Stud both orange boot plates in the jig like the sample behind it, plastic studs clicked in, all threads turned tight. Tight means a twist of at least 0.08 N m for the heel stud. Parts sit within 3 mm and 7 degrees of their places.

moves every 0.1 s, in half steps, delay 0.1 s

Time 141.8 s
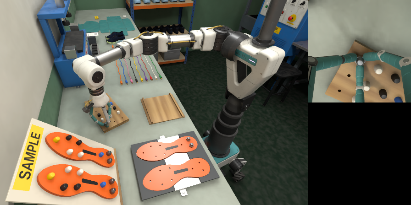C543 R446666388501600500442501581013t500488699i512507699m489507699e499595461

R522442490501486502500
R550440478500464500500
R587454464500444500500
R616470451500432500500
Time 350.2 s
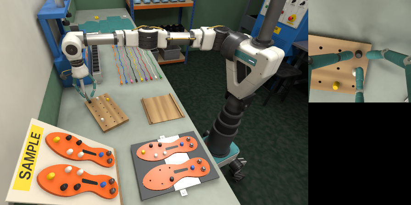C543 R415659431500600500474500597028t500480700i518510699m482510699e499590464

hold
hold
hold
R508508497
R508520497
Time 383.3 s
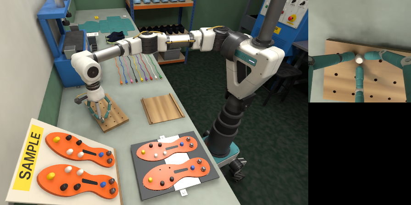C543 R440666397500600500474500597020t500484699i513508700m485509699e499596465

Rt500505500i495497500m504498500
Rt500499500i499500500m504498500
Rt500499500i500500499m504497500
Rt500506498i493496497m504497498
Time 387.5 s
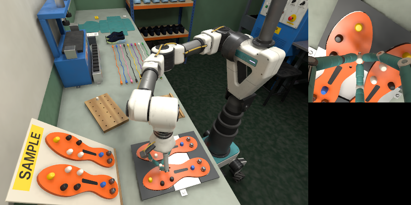C543 R511658330500600500474500597010t500488699i509507700m490507699e515593419

R503502501501500502500
R503506501
R503510501
R503510501
R503512501
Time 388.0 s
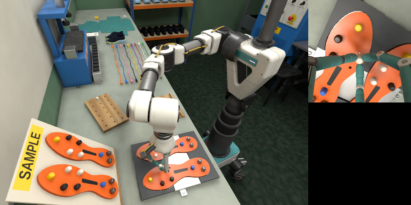C543 R511659330500600500474500597010t500488699i509507700m490507699e515593419

R502512499
R502512499
R502510499
R503510501
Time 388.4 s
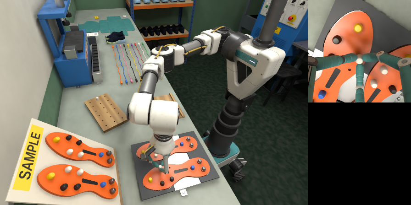C543 R510662330500600500474499597010t500488699i509507700m490507699e515594419

R503510501
R503512501
R503512498
R503510498
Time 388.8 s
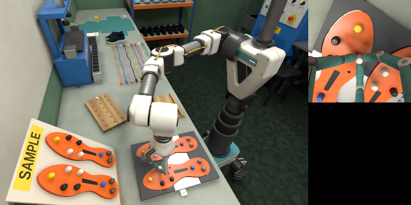C543 R510664330500600500474500597010t500488699i509507700m490507699e515596419

hold
R503498501i490494496m508496497
hold
hold
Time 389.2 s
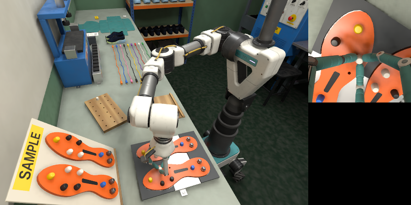C543 R510665330500600500474500597010t500488699i509507699m490506699e515596419

Rt499507498
hold
hold
R503500501t499509498i489493496m509495497
R503502501t499518493i477486489m521489491
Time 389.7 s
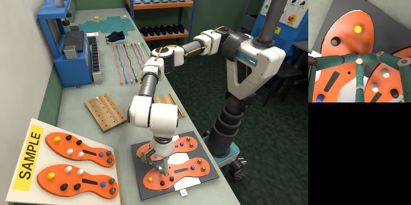C543 R510664330500600500474500597010t500488699i509507699m490506699e515596419

R503506501t499528488i465479481m533482483
R503508501t499534483i458475474m540477476
R503514501t499537482i455472470m544475473
R503520501t499539479i451470465m547472468
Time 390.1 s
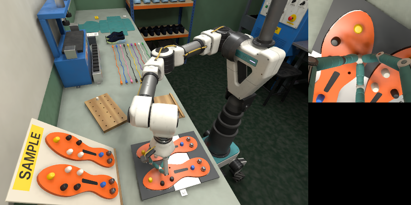C543 R510664330500600500474500597007t500491698i507507699m492506698e515596419

R503526501
R503530501t499538480
R503534501i452469466m547471468
R503534501
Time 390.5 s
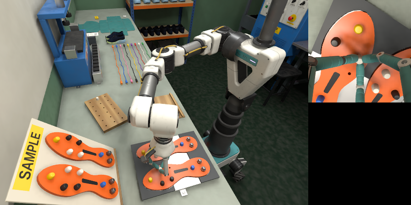C543 R511665330499600500474500597006t500491697i507507698m492506698e515596419

hold
hold
R503522501
R503512501
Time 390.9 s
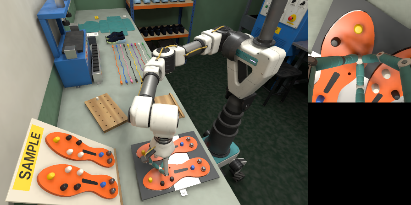C543 R511665330499600500475500597006t500491697i507507698m492506697e515597419

R503504501
R503500501
R503500501
hold
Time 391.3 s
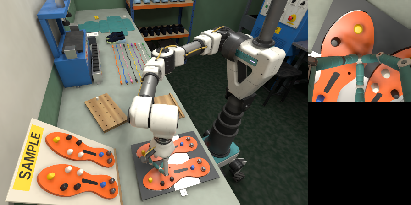C543 R510665330500600500474499597006t500491697i507506698m492506698e516596418

R504500502
hold
hold
R503500501t500530486i462477477m537478478
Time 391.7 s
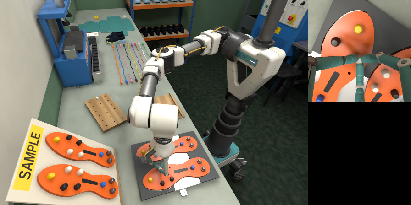C543 R510665330500600500474500597005t500491697i507506698m492505698e515596419

Rt500511496i486492494m513492494
Rt500499500i501500500m499500500
Rt500499500i501500500m499500500
Rt500499500i501501500m499501500
Rt500499500i501501500m499501500
Rt500495500i505503500m496503500
Rt500492501i508503501m494503501
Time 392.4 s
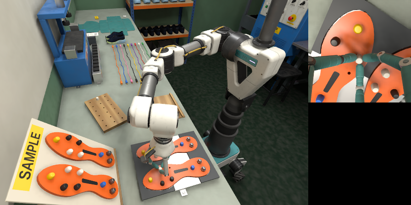C543 R510665330500600500474500597012t500487698i510508699m489507698e515596419

hold
Rt500498502
Rt500500501i501500500
Rm499500500
hold
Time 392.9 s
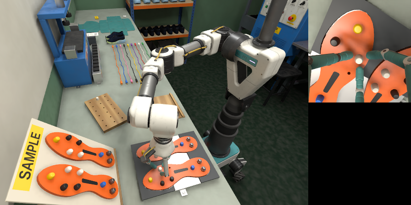C543 R510665330500600500474500597027t500480700i517510699m483510699e515596419

R504492499
R503482501
R499466506
R488454515
R471454539
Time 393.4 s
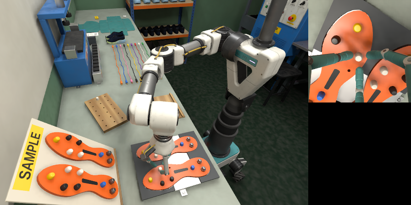C543 R510662331500600500474500597027t500480699i517510699m483510699e515595419

R450462565
R428476594
R415486610
R407492620
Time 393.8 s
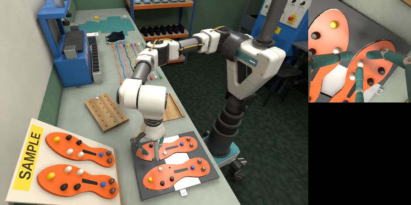C543 R501656342499600500474500597027t500480699i517510699m483510699e509592429

R406496623
R405498624
R406498623
R406498623
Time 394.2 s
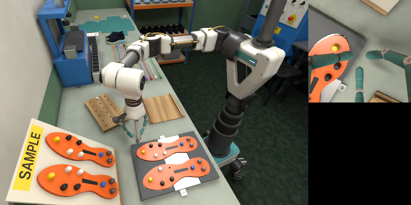C543 R484655364500600500474500597027t500480699i517510699m483510699e502592448

R406498623
R406498623
R405498621500500500500
R405498621
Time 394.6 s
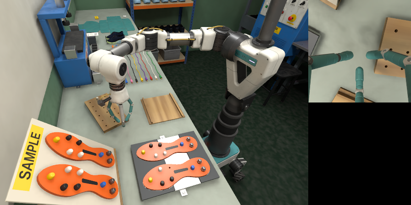C543 R467655385500600500474500597027t500480699i517510699m483510699e499592466

R405498621
R406498623
R406498623
R406496623
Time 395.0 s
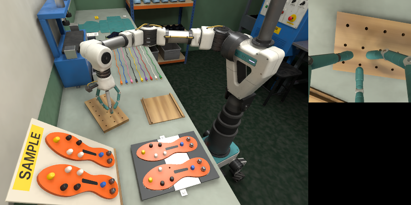C543 R450655406500600500474500597027t500480699i517510699m483510699e499592479

R407496620
R413498611500500500500
R422502600
R437506583
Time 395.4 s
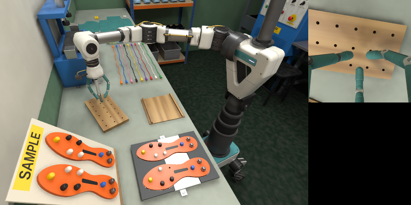C543 R433656427501600499474501597027t500480699i517510699m483510699e499592487

R451508564
R472512540
R487516521
R497512507
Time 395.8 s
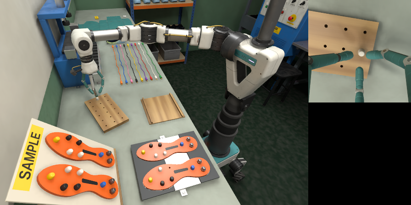C543 R425658437501600499474501597027t500480699i517510699m483510699e499592487

hold
hold
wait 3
R505496497
hold
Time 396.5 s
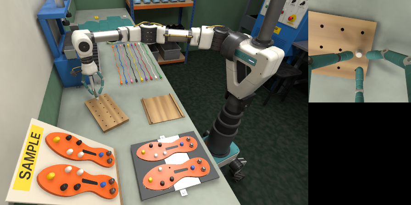C543 R424659438500600500474501597027t500480699i517510699m483510699e499592487

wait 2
R504498499
hold
R504500499
R504508499
R504520499
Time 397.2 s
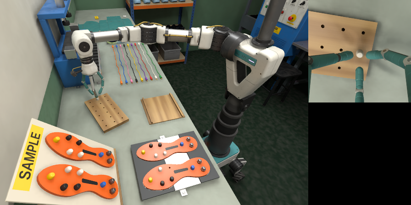C543 R425659438500600500474501597027t500480699i517510699m483510699e499592487

R504528499
R502530499
R502524499
R504516499
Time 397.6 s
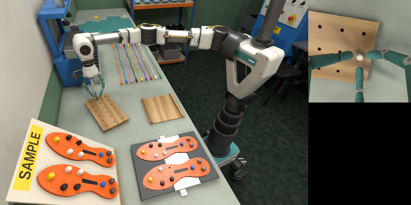C543 R425664438501600500474501597027t500480699i517510699m483510699e499595488

R504508499
hold
hold
hold
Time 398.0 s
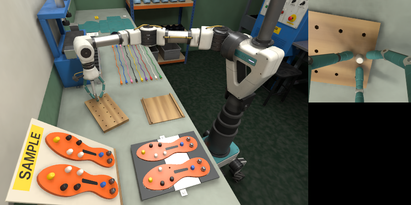C543 R425666438501600500474501597027t500480699i517510699m483510699e500596488

Rt500505500i496497500m504498500
hold
Rt500505500i496497500m504498500
Rt500505500i496498500m504498500
Rt500505500i496498500m504498500
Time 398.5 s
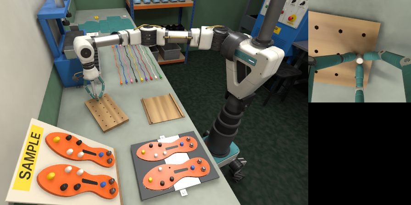C543 R425666438501600500474501597016t500486699i513507699m487507699e500596488

Rt500501500i496498500m504498500
Rt500502499i497498499m502499499
Rt500507497i492495496m507496497
Rt500510497i489494495m510494496
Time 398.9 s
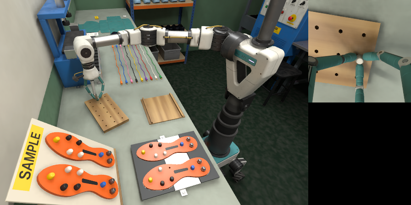C543 R425666438500600500474501597013t500488700i511507700m489507699e500596488

hold
Ri490494496
Rt500508497
R504494499i490493496m510494496
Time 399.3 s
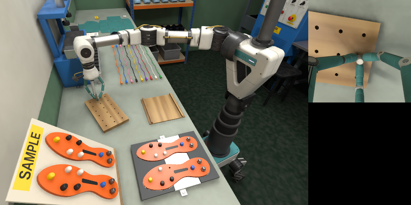C543 R425666437500600500474501597011t500489699i511507699m489506699e500596488

R504488499
R505474497
R507454496
R522444478
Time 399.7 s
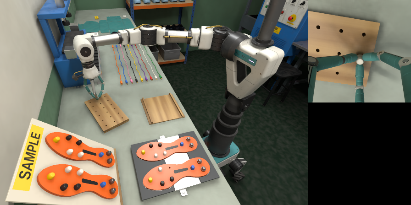C543 R425664437500600500474501597011t500489699i511507699m489506699e500595488

R544446454
R570458425
R593474402
R605484387
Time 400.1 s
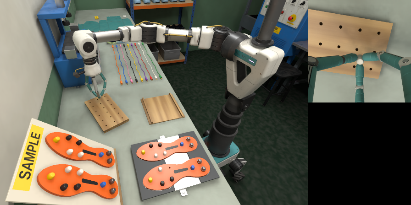C543 R432656429500600500474500597011t500489699i511507699m489506699e500592488

R612492380
R614496379
R615498377
R614498379
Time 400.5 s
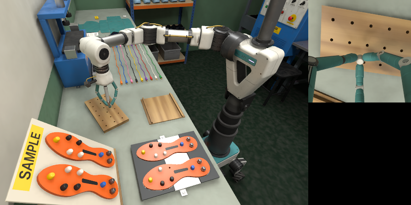C543 R451655409500600500474500597011t500489699i511507699m489506699e499592484

R613496377
R613496377
R613498377500500500500
R614498379
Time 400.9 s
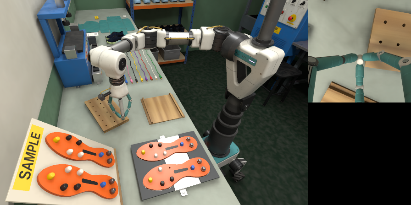C543 R470655387500600500474500597011t500489699i511507699m489506699e498593473

R614498379
R612498380
R613498377
R611498378
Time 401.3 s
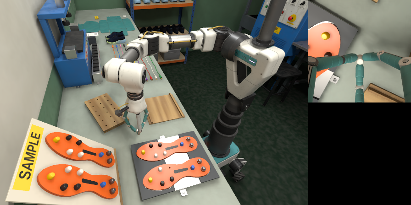C543 R489655366500600500474500597011t500489699i511507699m489506699e500593456

R613496377
R608498385
R600500395
R586502409t500507498m511494496
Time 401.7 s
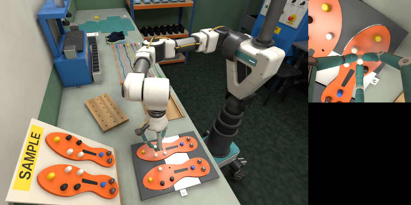C543 R508655346500600500474500597011t500489699i511507699m489506699e506593436

R570506425
R551510447
R531516470
R514514486
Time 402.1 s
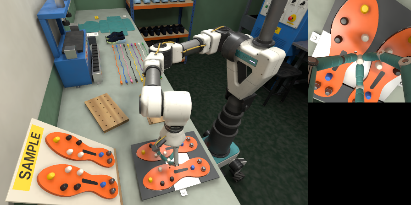C543 R519656333500600500474500597011t500489699i511506699m490506699e513593422

hold
R503502498
hold
hold
hold
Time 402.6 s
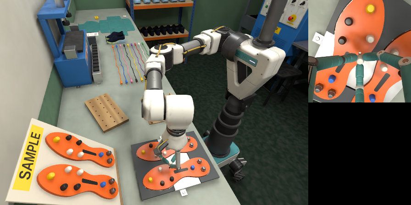C543 R520658332500600500474500597011t500489699i511506699m490506699e514594421

hold
hold
R500498500
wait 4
R503498501502500499500
R503498498505500497500
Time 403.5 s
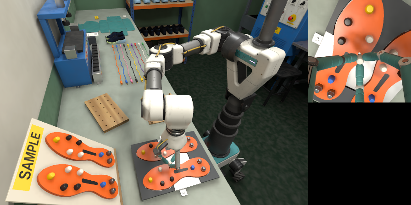C543 R520658332500600500474500597011t500489699i511506699m490506699e514594421

R503498498507500496500
R502500496507500493500
R502498496507500493500
R502498496507500493500
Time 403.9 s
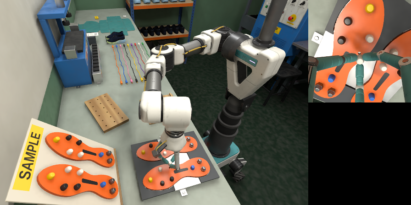C543 R520658332503600503474498597011t500489699i511506699m490506699e515594419

R502500496507500496500
R503506498
R503510501
R501512502
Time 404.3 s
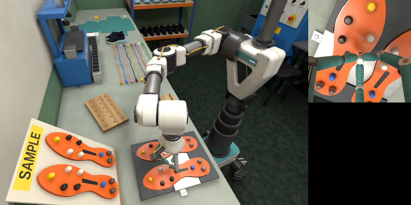C543 R520659332506600507474495596011t500489699i511506699m490506699e517594416

R503512501500500500500
R502512499
R502512499
R502512499
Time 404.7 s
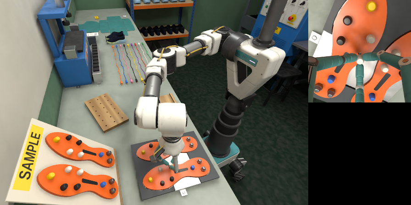C543 R520661332506600507474495596011t500489699i511506699m490506699e517595416

R503512501
R503512501
R503512501
R502512499
